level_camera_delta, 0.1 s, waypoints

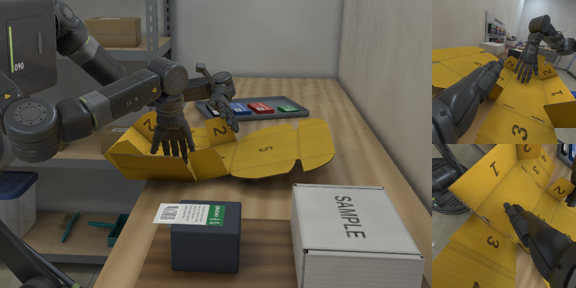R -114 446 1148, -2 91 -41, 8 41 91, 29, tips 56 104 74, 27 143 96, 5 152 103, -18 145 97, -40 123 85. L -36 426 1410, -55 59 -59, -54 29 79, 30, tips 55 -104 74, 27 -144 97, 4 -153 102, -18 -145 97, -40 -123 85. Base. Camera 1302, 0 32 95, 100 -1 0

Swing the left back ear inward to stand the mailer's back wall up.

R498509494493501503486t500500500i500501500m497484514r500499500l500501499 L477502504498505477501t501500500i500500500m500500500r500500500l500500500 B500500500
